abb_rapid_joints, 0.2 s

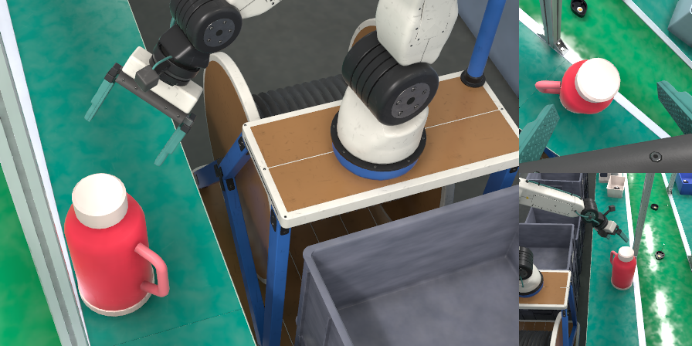R joints 80 -13 127 0 28 134, 321 -511 381, 11 -59 -80, -59 -68 43, 110. Camera 1167 -619 1357, -58 22 -79, 32 95 2
MoveAbsJ [79.8,-12.7,127.1,-0.1,28.4,134.5], vmax, fine, tool0;
g_MoveTo 110.0;

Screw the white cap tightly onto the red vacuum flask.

Stop;
